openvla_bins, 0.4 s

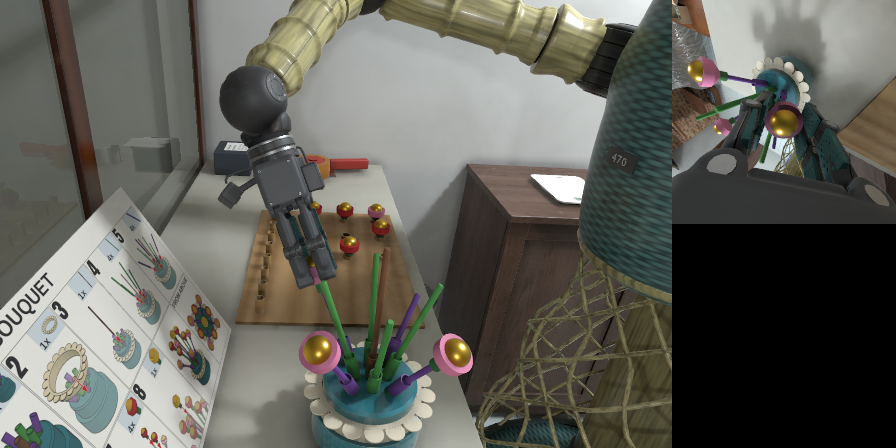R -29 56 626, 34 94 7, 2 -9 100, 40. Base. Camera 1324, 6 -89 -45

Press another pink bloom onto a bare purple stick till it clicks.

130 133 129 128 128 128 69 128 128 128
